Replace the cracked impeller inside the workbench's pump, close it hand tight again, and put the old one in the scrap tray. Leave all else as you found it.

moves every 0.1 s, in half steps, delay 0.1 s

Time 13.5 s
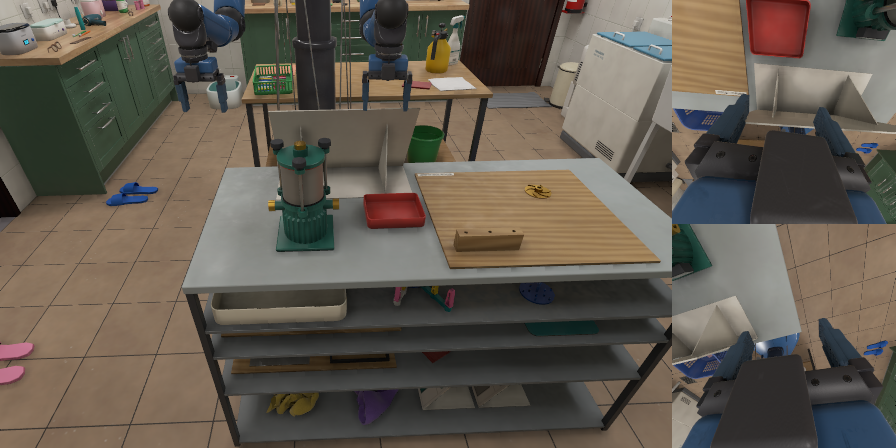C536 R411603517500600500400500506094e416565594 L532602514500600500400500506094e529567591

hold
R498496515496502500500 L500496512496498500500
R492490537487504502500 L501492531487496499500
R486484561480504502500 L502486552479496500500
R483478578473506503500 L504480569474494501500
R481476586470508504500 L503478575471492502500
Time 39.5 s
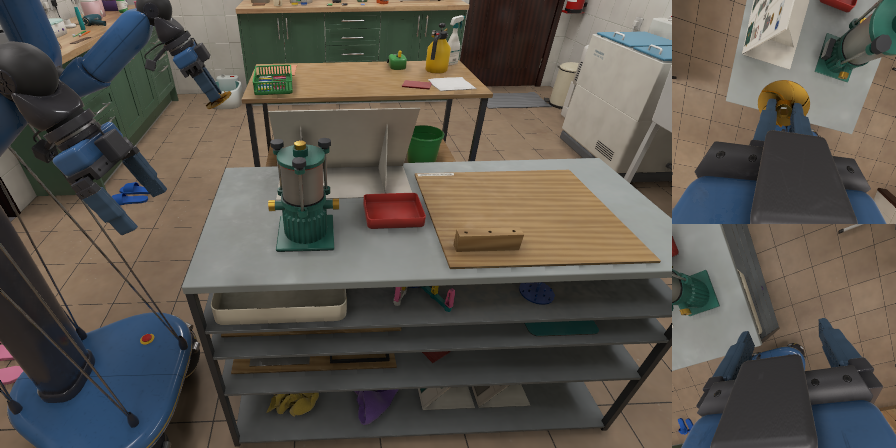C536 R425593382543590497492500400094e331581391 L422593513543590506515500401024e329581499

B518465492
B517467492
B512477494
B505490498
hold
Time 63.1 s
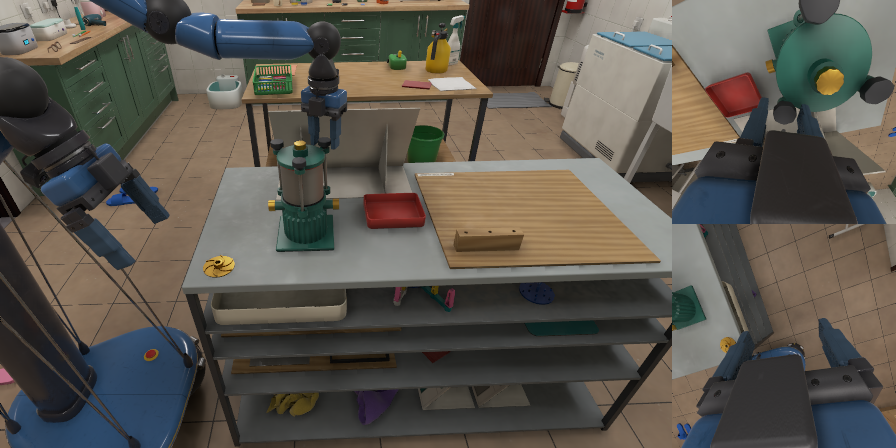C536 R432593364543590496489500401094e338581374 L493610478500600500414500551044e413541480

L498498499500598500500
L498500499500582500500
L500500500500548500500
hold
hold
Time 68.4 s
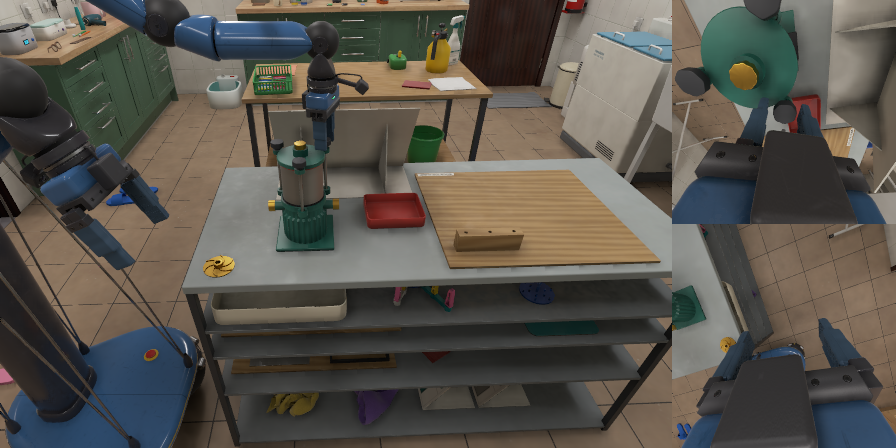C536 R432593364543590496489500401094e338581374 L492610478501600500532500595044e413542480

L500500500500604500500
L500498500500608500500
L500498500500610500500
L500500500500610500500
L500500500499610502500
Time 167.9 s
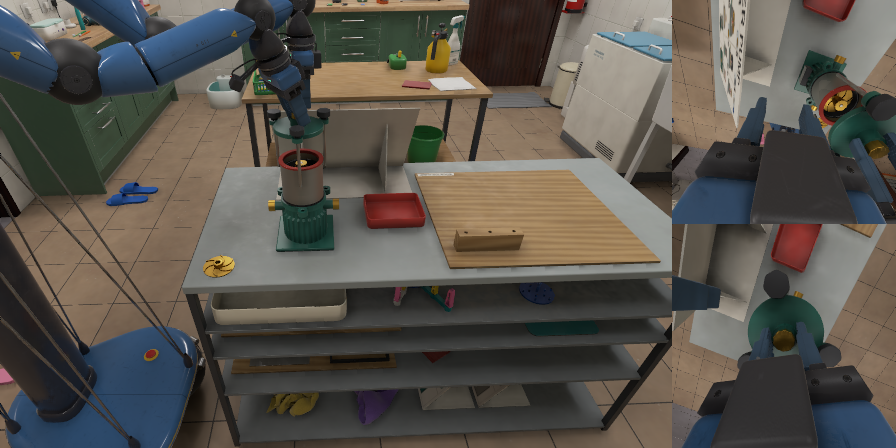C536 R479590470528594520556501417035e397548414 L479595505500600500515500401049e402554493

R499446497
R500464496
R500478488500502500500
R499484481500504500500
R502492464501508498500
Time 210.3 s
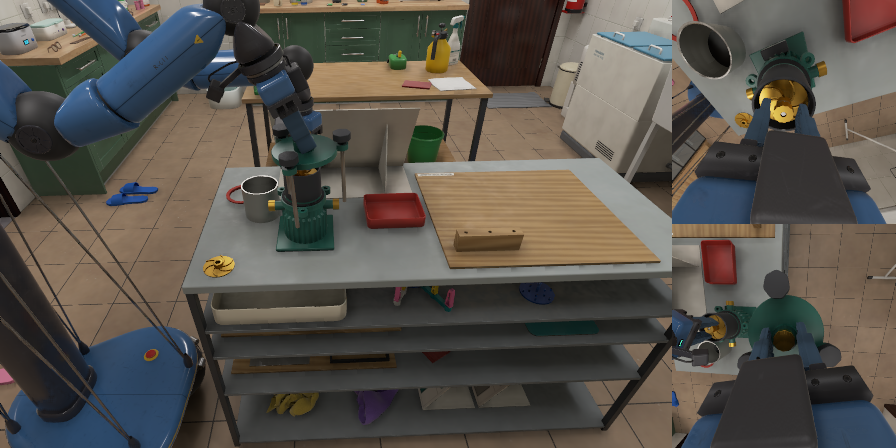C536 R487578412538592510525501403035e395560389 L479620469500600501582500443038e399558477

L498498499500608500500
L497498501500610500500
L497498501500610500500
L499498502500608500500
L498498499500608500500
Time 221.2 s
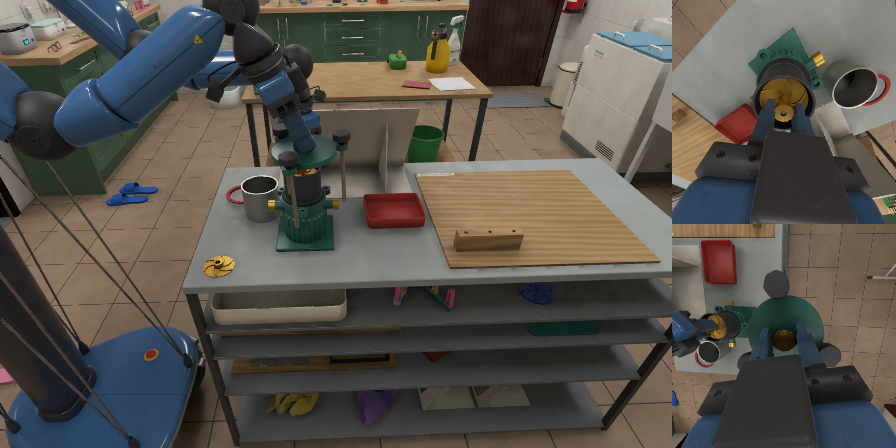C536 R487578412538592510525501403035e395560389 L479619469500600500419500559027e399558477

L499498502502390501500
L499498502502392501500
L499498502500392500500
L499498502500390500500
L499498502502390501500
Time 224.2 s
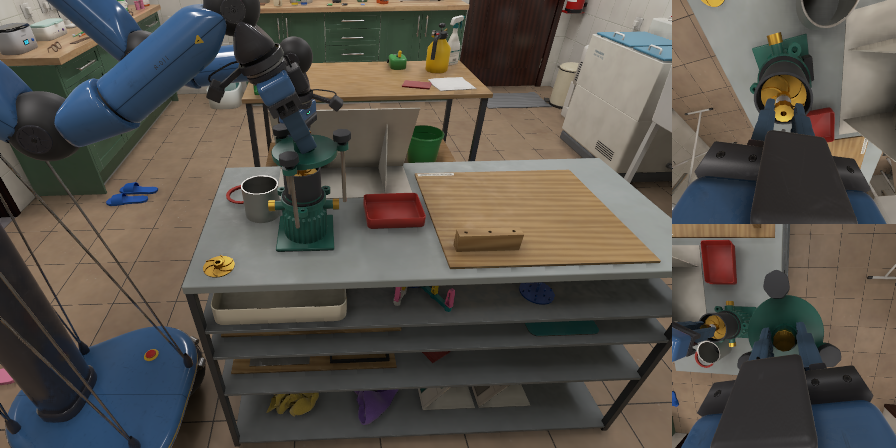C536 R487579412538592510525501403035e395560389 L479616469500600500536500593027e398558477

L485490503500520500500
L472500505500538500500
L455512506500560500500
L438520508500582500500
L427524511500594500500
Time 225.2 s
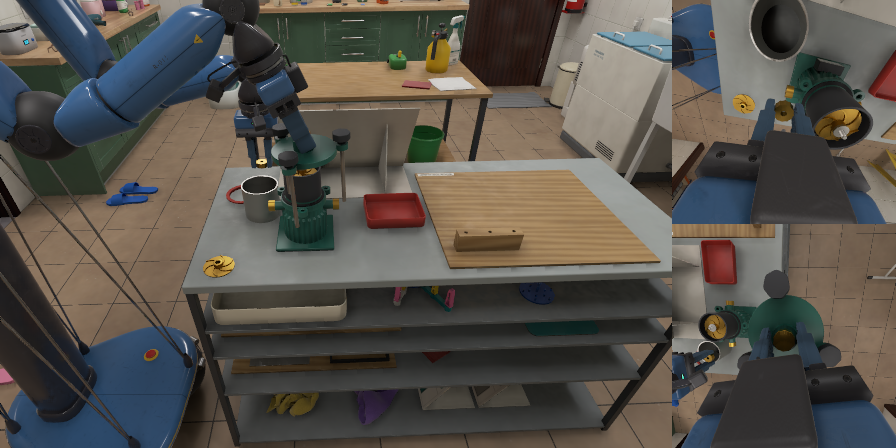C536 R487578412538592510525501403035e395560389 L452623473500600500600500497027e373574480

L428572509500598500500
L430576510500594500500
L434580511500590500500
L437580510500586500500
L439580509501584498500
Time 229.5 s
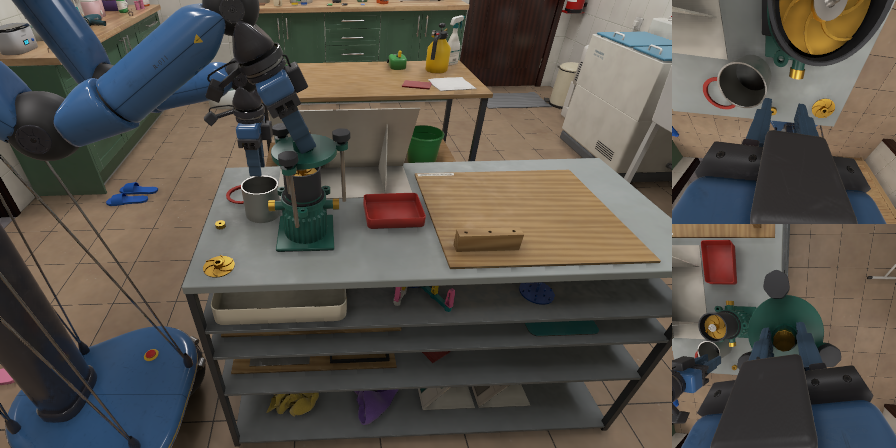C536 R487578412538592510525500403035e395560389 L453624473500600500498500400035e373574479

L586452487500496500500
L581458487
L566468489498498499500
L548478493
L524488498
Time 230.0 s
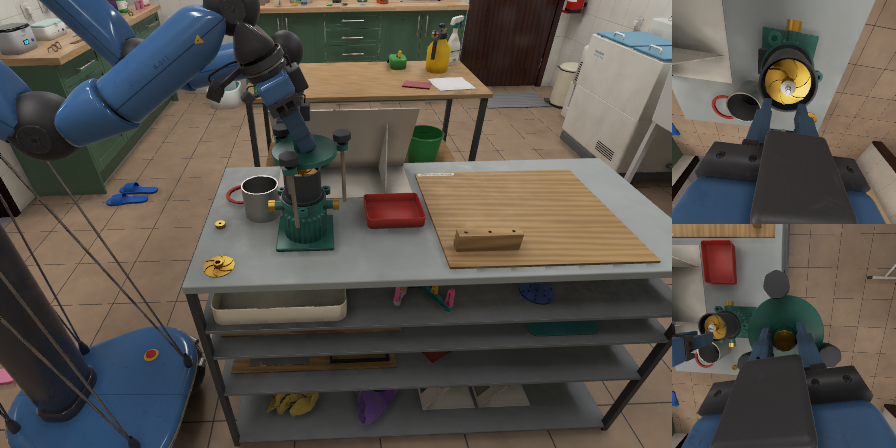C536 R487578412538592510525501403035e395560389 L475612470500600500500500400035e396560477

hold
L497498501
hold
hold
hold
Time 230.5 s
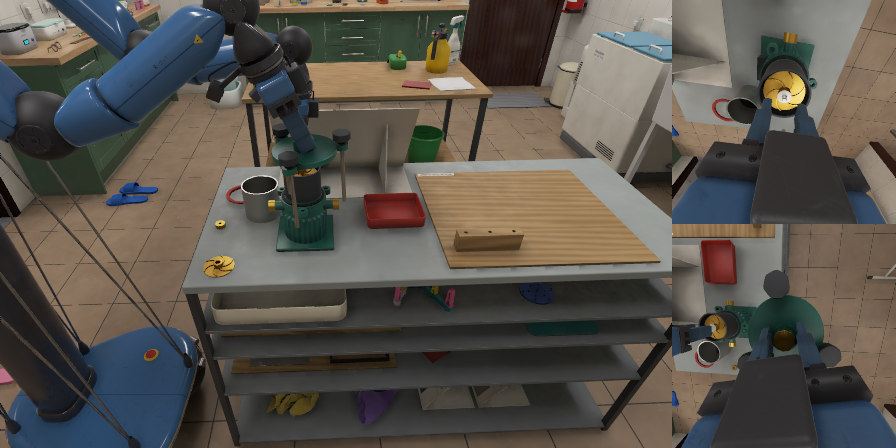C536 R487578412538592510525501403035e395560389 L478611469500600500501500400035e399558477

L500522500500498500500
L498544499
L497546501
L497536501
L500528500
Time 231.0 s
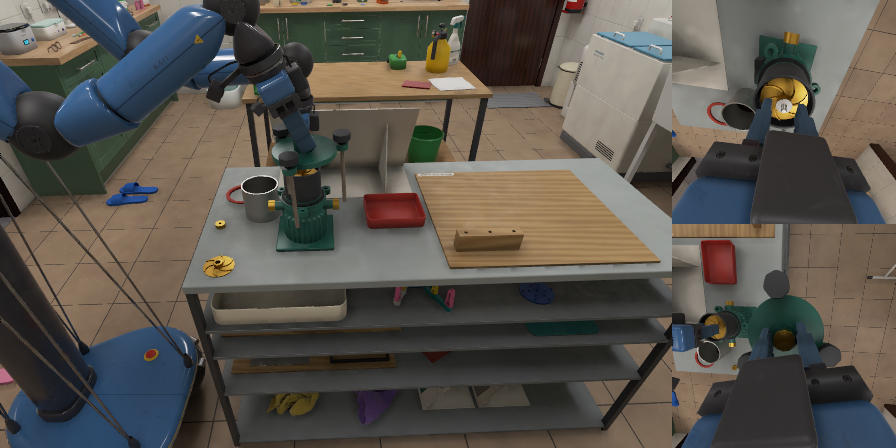C536 R487578412538592510525501403035e395560389 L479620469500600500501500400035e399558477

L498520499
L498510499
hold
hold
hold
L497498501
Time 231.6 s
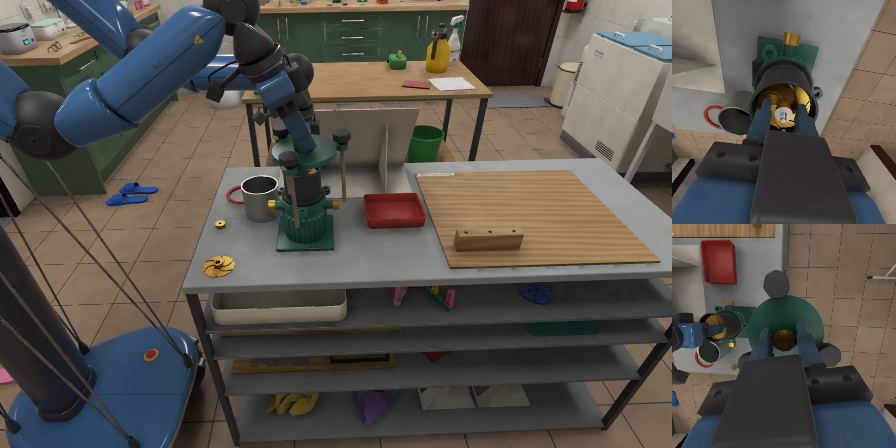C536 R487578412538592510525501403035e395560389 L479624469500600500501500400035e399557477

L497498501500500500465
hold
hold
hold
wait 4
L500470500
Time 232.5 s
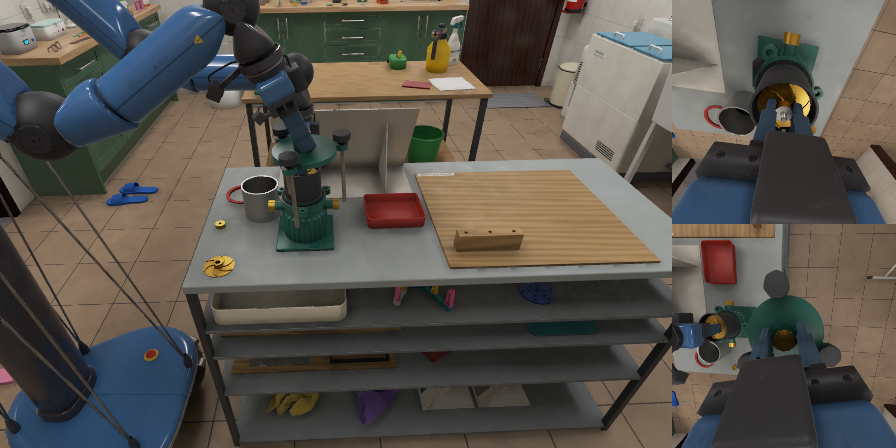C536 R487578412538592510525501403035e395560389 L479624469500600500501500400024e399557477

L500444500
L497444501
L495458501
L494472503
L492482509
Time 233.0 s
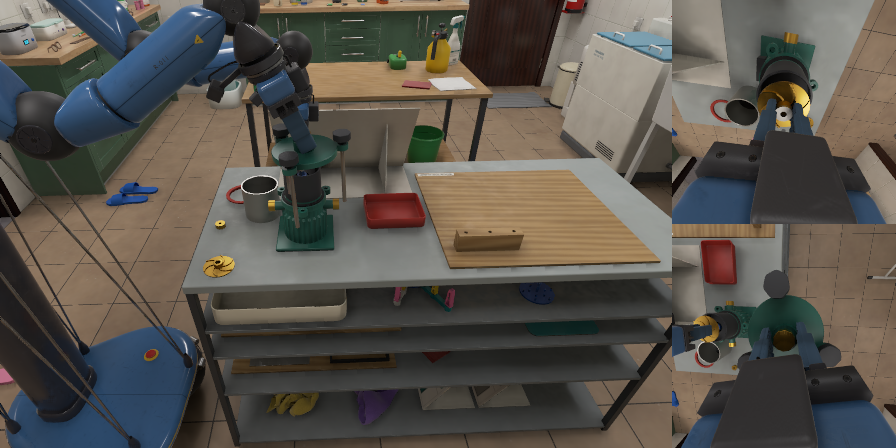C536 R487578412538592510525501403035e395560389 L478612470500600500501500400024e399558477

L481490521500498500500
L471494534500496500500
L453494554500494500500
L439494571502492501500
L430500578502490501500
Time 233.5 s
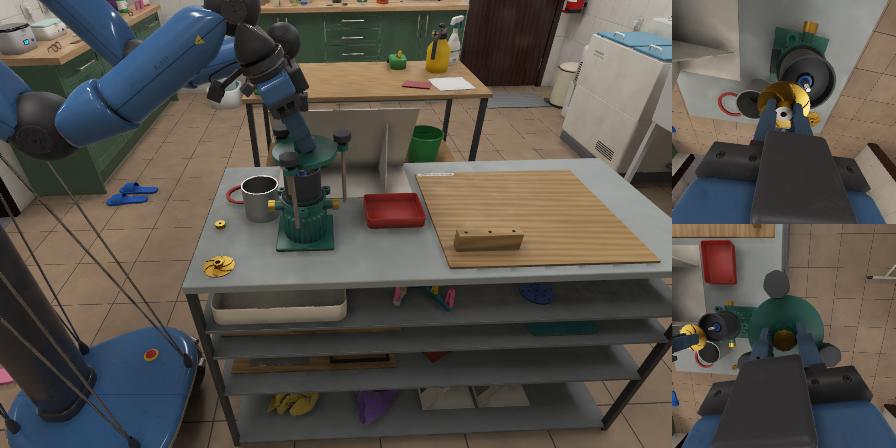C536 R487579412538592510525501403035e395560389 L470611479500600500505500400024e392563480

L427504578500488500500
L428512569500480500500
L430520561501472503500
L432532553501466503500
L434540550500464500500
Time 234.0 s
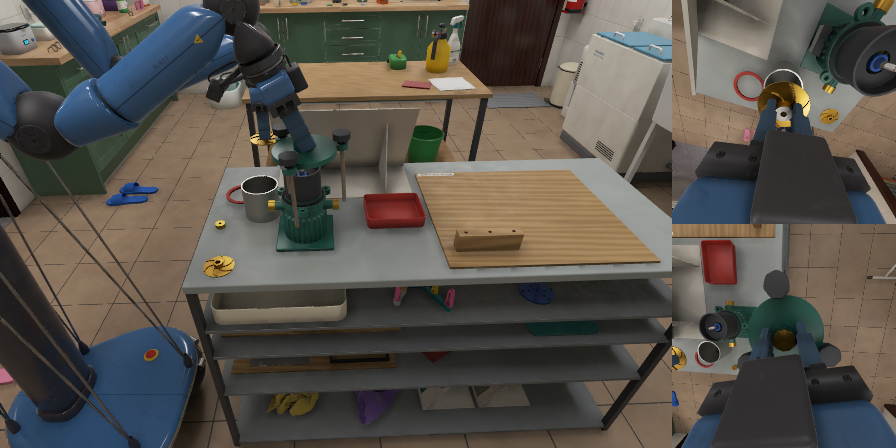C536 R487578412538592510525501403035e395560389 L451614499499600500524500403024e376573487

L437550554500466500500
L443558559502468501500
L449564565502476501500
L457566567501486498500
L461568568501490498500
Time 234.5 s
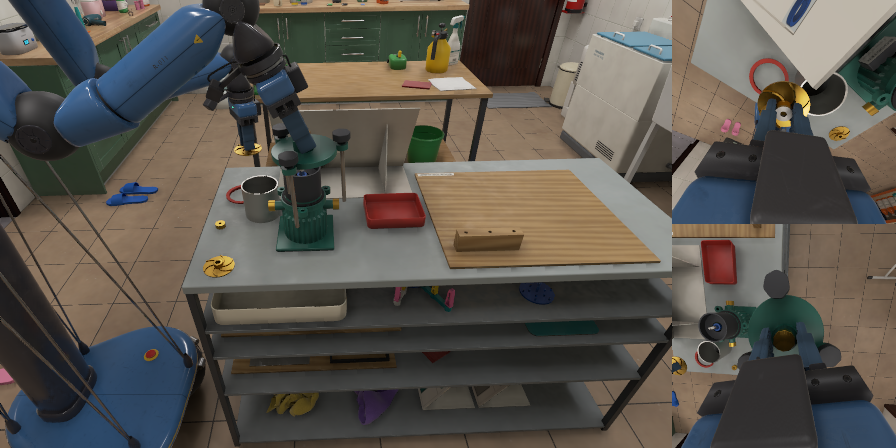C536 R487578412538592510525501403035e395560388 L436631515499600500550500413024e361578490

L465570570501492498500
L469570570500494500500
L472570569502494501500
L472568569503494499500
L471564566501494498500
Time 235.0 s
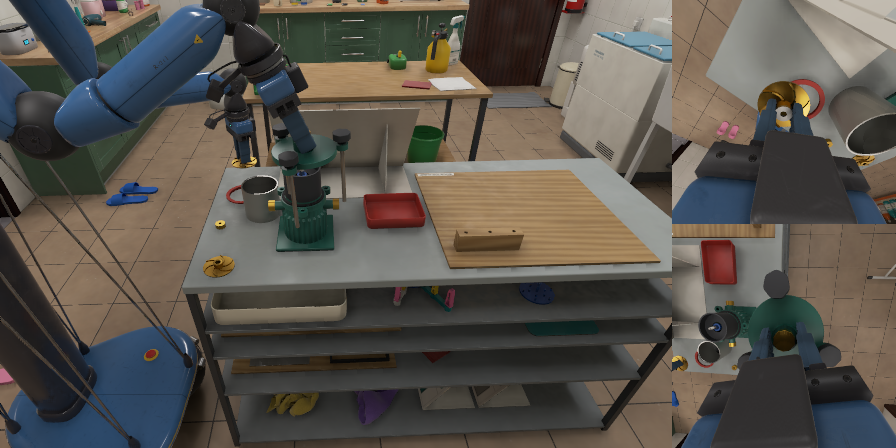C536 R487578412538592510525501403035e395560389 L427651534499600500556500417024e359578494

L478550554501494498500
L485536538
L494516519
hold
hold
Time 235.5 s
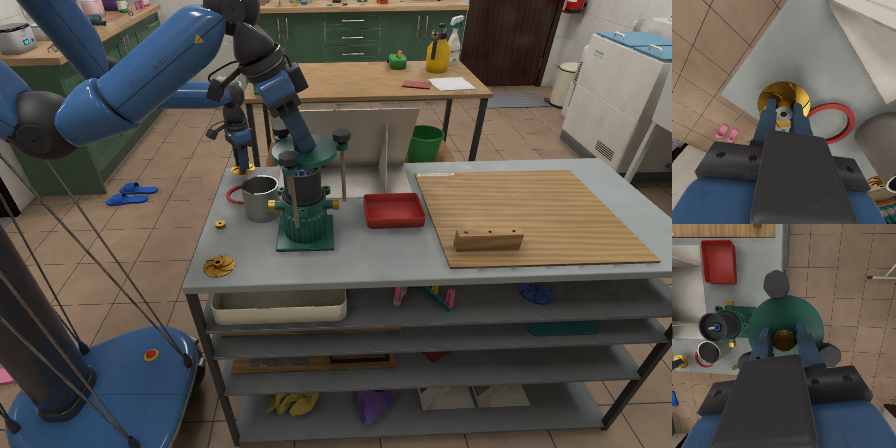C536 R487578412538592510525500403035e395560389 L423662545500600500559500419024e362576500

hold
hold
hold
L497520501
L497542501
L500540500
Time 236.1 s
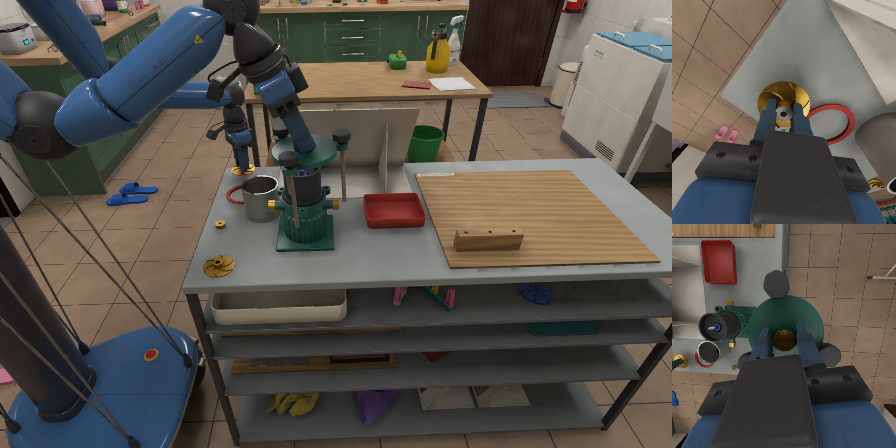C536 R487578412538592510525501403035e395560389 L423663545500600500559500419024e362576500

L500526500
L500512500
hold
hold
hold
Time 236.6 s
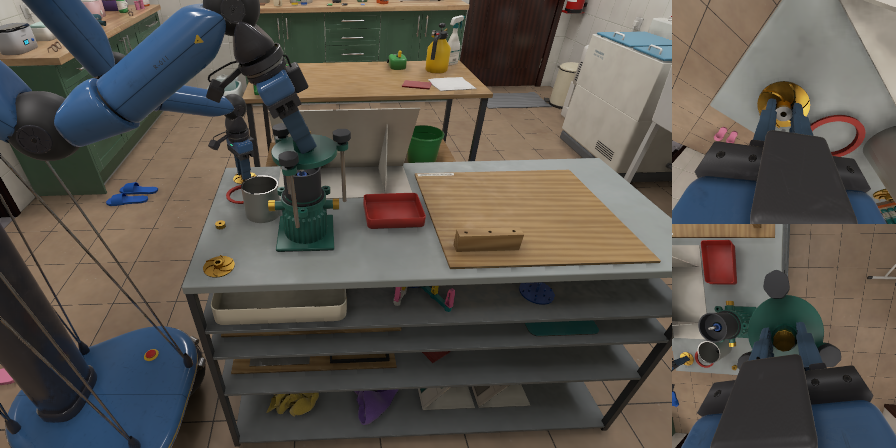C536 R487578412538592510525501403035e395560389 L423670545500600500559500419024e366574503

L498502499500500500515
L498502499500500500512
hold
hold
hold
hold
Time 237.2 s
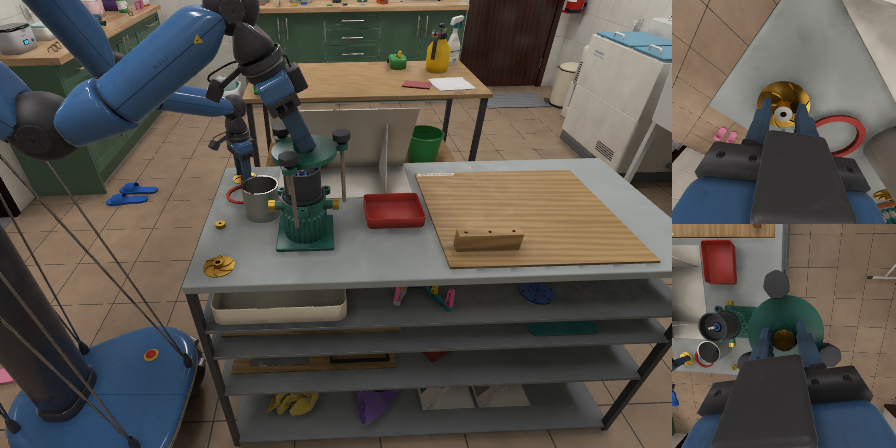C536 R487578412538592510525501403035e395560389 L423670545500600500559500419036e366574503

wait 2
L498476496
L498456492500500500513
L499454478502502497500
L497460461504506493500
L495460440505508491500
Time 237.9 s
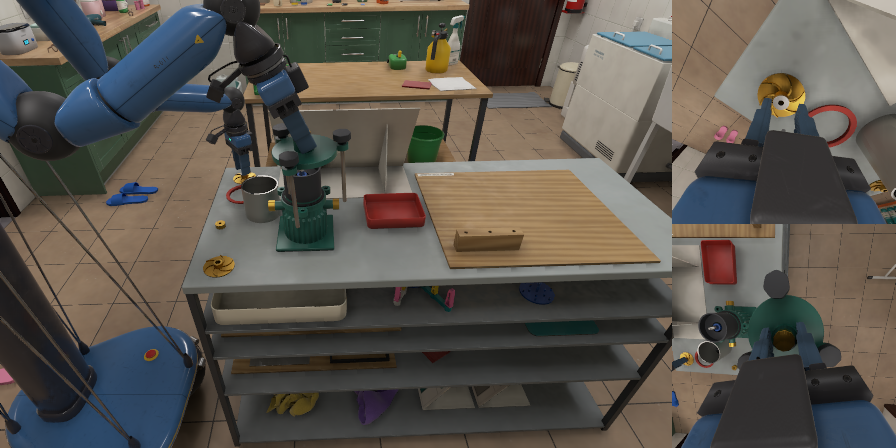C536 R487578412538592510525500403035e395560389 L423663543501600501559500419036e361577499

L498456423504510489500
L507452416504512489500
L520448417503512490500
L534444420503512495500
L546444425501514498500
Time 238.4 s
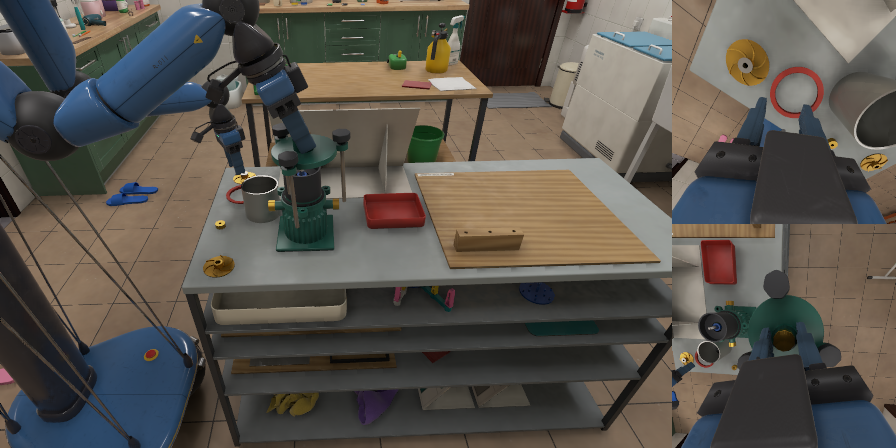C536 R487578412538592510525501403035e395560389 L424651523510599505551499414049e346581486

L553444431498518503500
L559444437496518507500
L566442441496518507500
L567444444499516506500
L567444444499516506500
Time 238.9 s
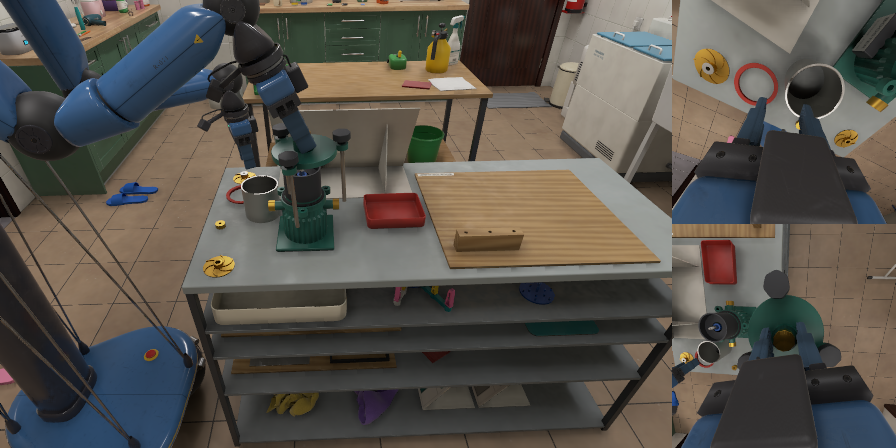C536 R487578412538592510525500403035e395560389 L440636504508600503537500407049e356579486

L567446444496516507500
L567446444496516507500
L568448442499518506500
L567452439500522504500
L568456438498524503500
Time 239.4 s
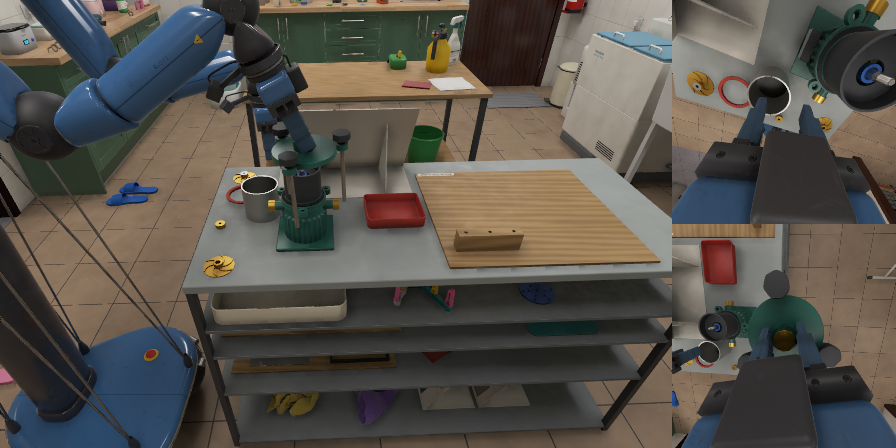C536 R487578412538592510525500403035e395560389 L459621488502600501522501402049e378572484

L566462437497528501500
L563466439498532499500
L550476448500528500500
L534484462500520500500
L515492481499510497500
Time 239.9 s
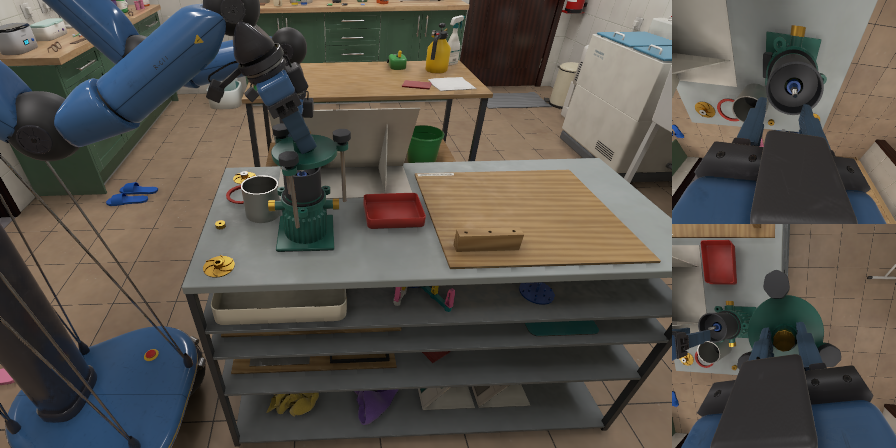C536 R487578412538592510525501403035e395560389 L476612472499600500495500400049e397559478

hold
L497498501
L497498501500500500500
hold
hold
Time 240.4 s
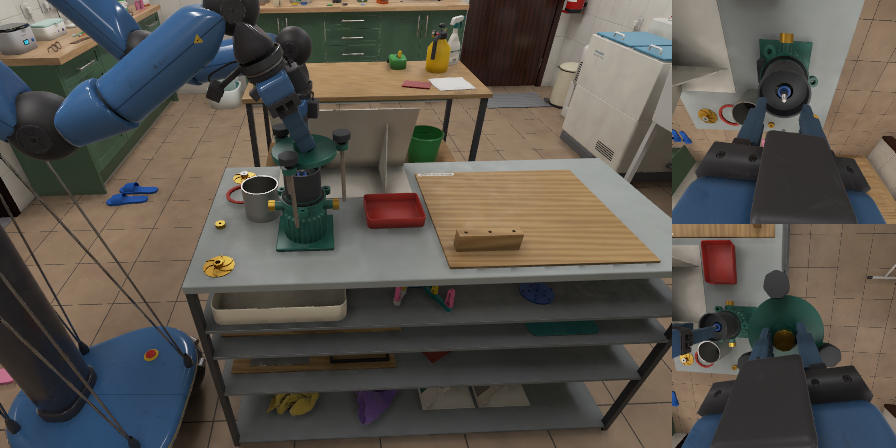C536 R487578412538592510525500403035e395560389 L479611469500600500491500400049e399558477

L498522499
L497546501
L497548501
L499540502
L499532502
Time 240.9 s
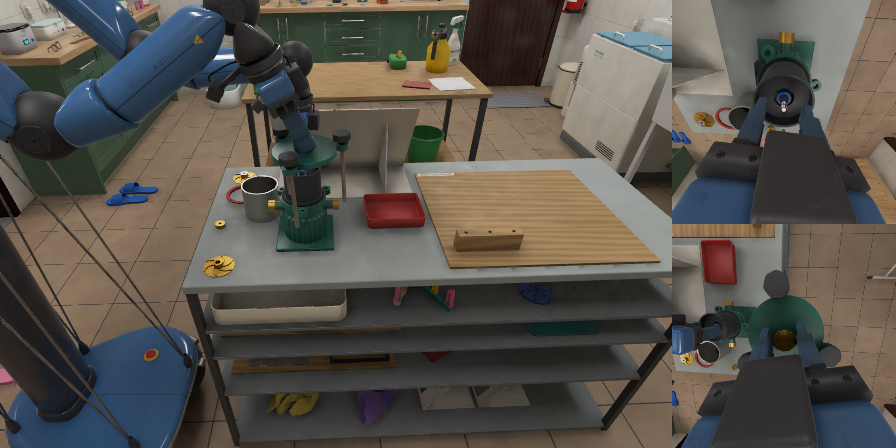C536 R487578412538592510525501403035e395560389 L479619469500600500490500400049e399558477

L497522501
L498510499
hold
hold
hold
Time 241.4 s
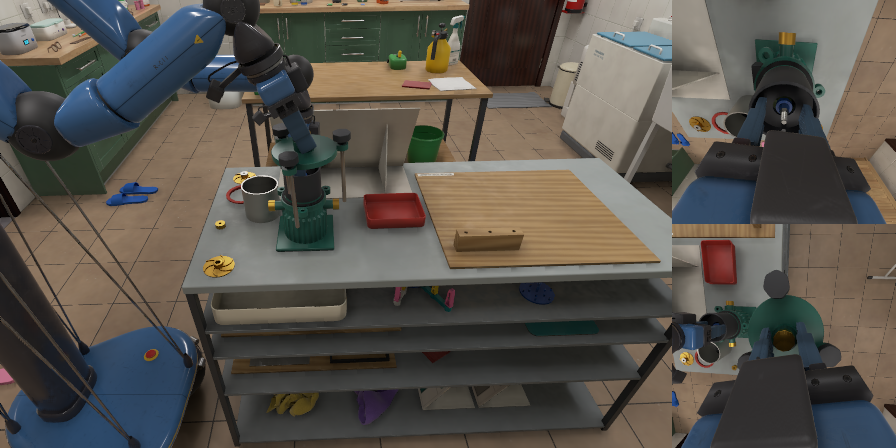C536 R487578412538592510525501403035e395560389 L479624469500600500490500400049e399557477

L497498501500500500515
hold
hold
hold
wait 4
L498472499
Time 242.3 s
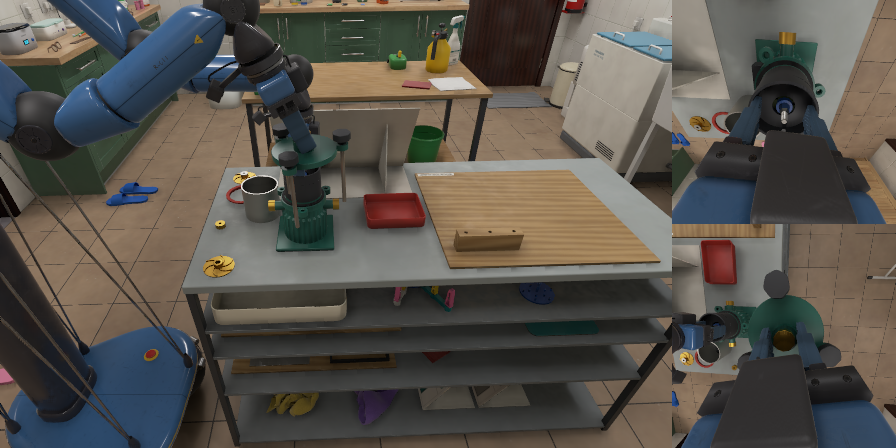C536 R487578412538592510525501403035e395560389 L479624469500600500490500400061e399557477

L498446499
L498442499
L497454501
L495468501
L490478501
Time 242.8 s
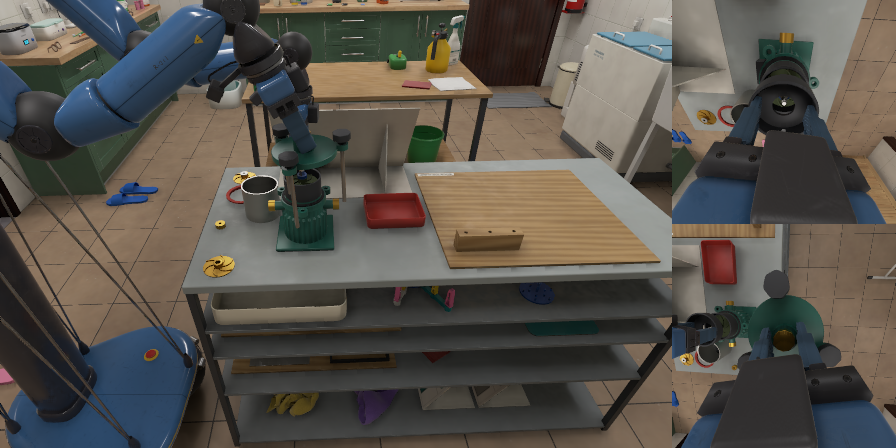C536 R487578412538592510525501403035e395560389 L478613469500600500491500400061e398558477

L478482501498502499500
L466484499499504497500
L441488498501504498500
L418492494501506498500
L406510492498506499500
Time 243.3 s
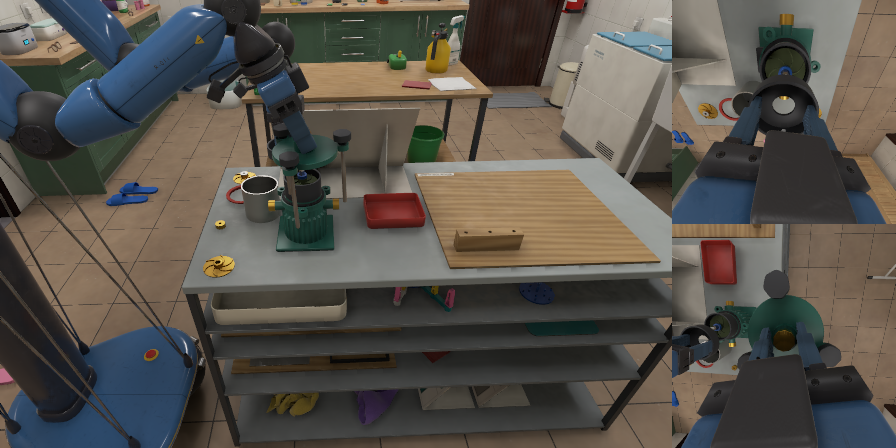C536 R487579412538592510525501403035e395560389 L468609469502600500488500401061e391564477

R496494500 L406530487500506500500
L420558486
L438580487499504502500
L453590489499504502500
L461594491
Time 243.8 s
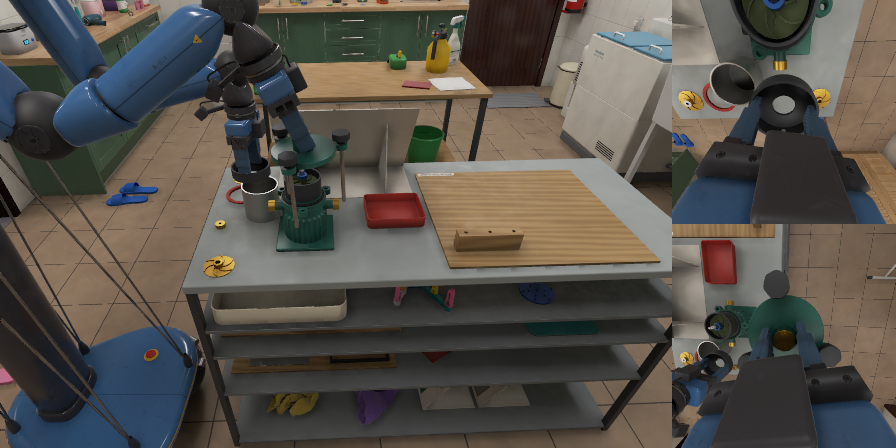C536 R487578412538592510525501403035e395560389 L447623466502600500483500401061e369576478

L467598493501502503500
L469598494
L472596493500502500500
L474590492500502500500
L480572495500502500500
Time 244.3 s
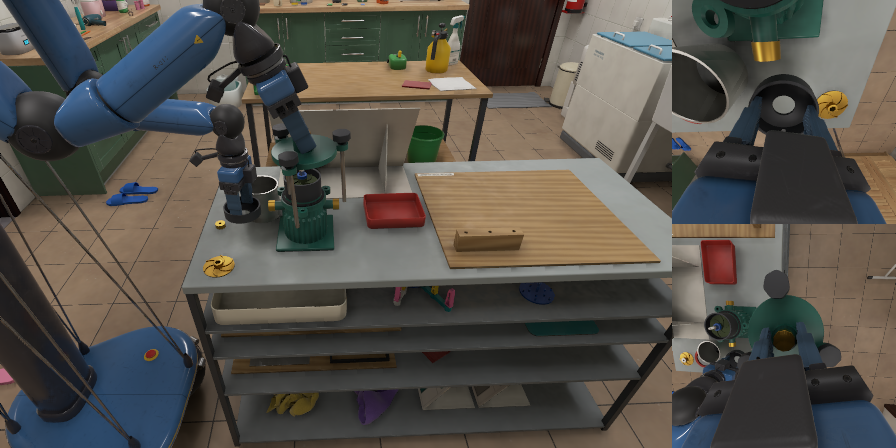C536 R487578412538592510525501403035e395560389 L439651464500600500481500402061e361578478

L485550498
L492524498
hold
hold
L497498501
hold
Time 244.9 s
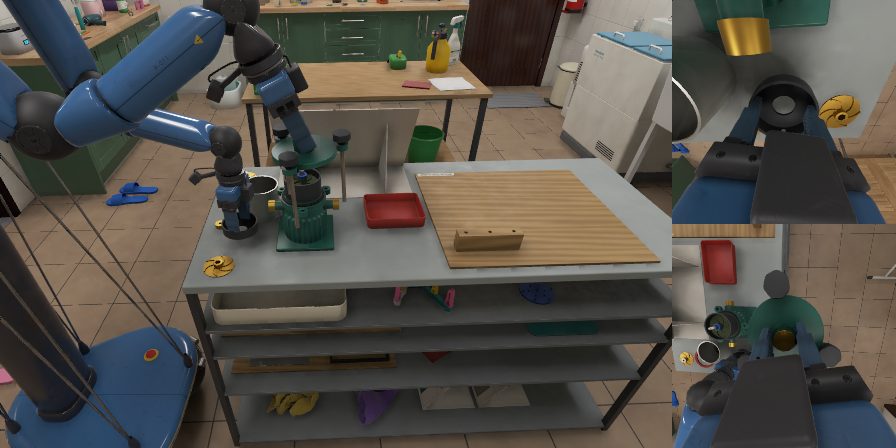C536 R487579412538592510525501403035e395560389 L437660463500600500480500402061e361578478

hold
hold
L500522500
L500542500
L497540501
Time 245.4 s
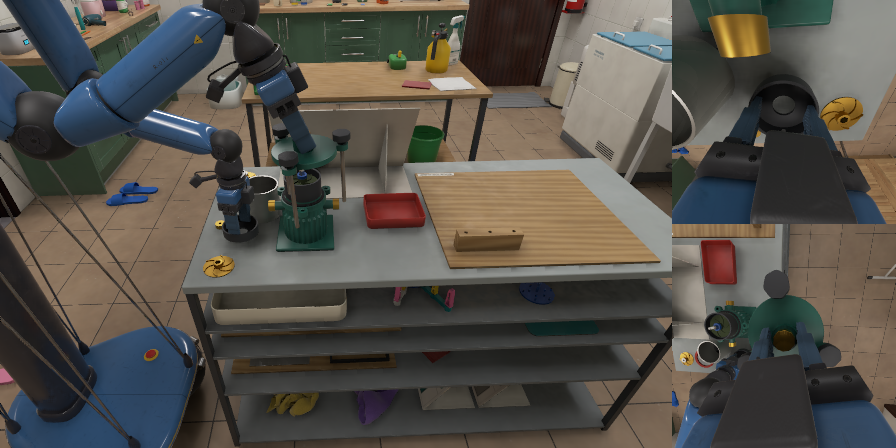C536 R487578412538592510525501403035e395560389 L436664463500600500480500402061e362578478

L499526502
L497512501
L498502499
hold
hold
